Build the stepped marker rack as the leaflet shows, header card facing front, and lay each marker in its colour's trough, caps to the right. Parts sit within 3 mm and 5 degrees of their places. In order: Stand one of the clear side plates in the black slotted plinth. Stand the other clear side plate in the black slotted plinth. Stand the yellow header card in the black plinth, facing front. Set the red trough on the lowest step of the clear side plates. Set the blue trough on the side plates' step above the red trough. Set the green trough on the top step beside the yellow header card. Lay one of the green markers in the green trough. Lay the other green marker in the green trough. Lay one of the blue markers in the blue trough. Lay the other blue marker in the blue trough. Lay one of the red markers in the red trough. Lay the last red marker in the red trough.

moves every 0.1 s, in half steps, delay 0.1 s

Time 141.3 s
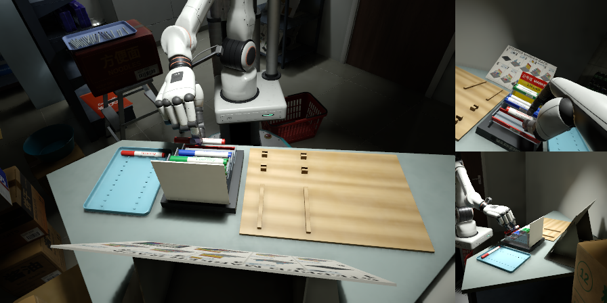C543 R472622398518588456487457410001t521550676i522583678m510563592r486560581l469558574e510533531

R512500500
hold
hold
hold
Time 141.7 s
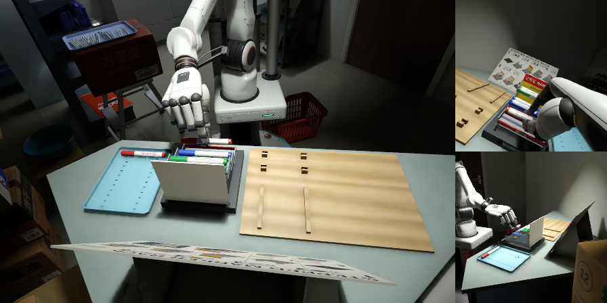C543 R475622398519587455487456411001t521550676i522583678m510563592r486560581l469558574e511534533

hold
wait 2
R500500498
hold
hold
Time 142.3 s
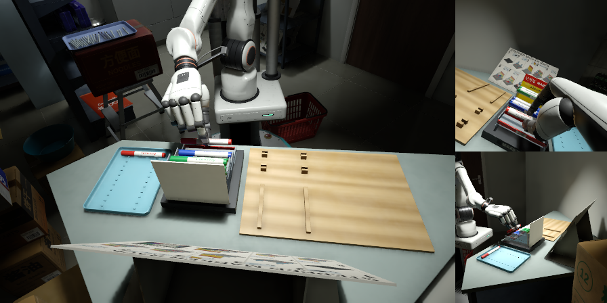C543 R475623398520587455487456411001t521550676i522583678m510563592r486560581l469558574e511534533

hold
R504494500500508506500
R508492500500516512500
R510496502501518514500
R508504502500516512500
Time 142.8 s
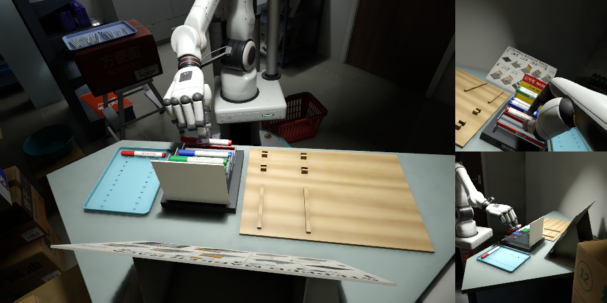C543 R476622397513588454484456412001t521550676i522583678m510563592r486560581l469558574e512534537

R504506502500510508500
R502504502500506504500
hold
hold
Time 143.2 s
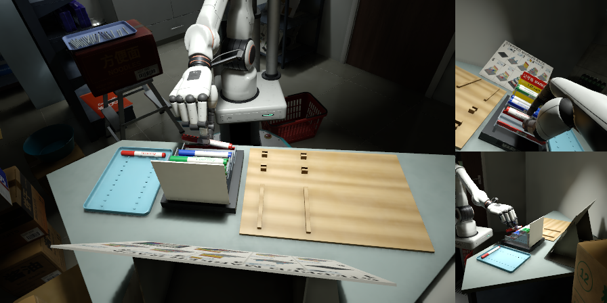C543 R476623398504588453479455413001t521550676i522583678m510563592r486560581l469558574e511536542

hold
R500506496500498496500
R498514492500496494500
R496518490500498496500
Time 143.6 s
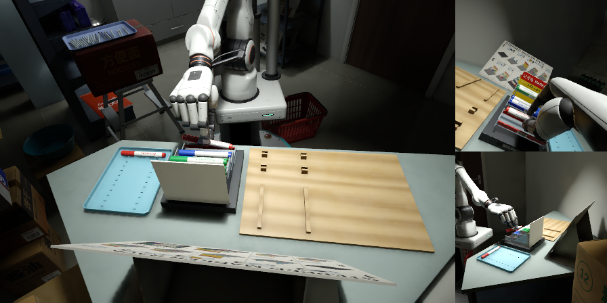C543 R476623397505588453479455413001t521550676i522583678m510563592r486560581l469558574e511535541

R498516492
R500512494
R500508496
hold
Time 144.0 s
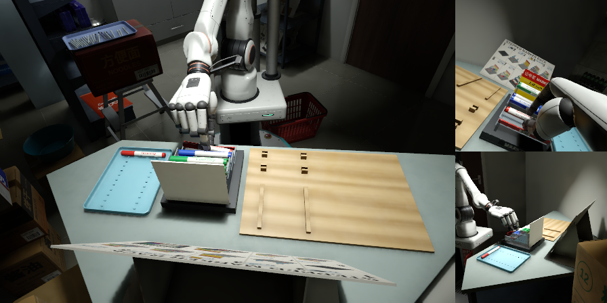C543 R476627395507588454479456413001t521550676i522583678m510563592r486560581l469558574e509534536

hold
hold
Rt501503499i501497499
R500498502t500501500i500499500
Rt500499500i500501500
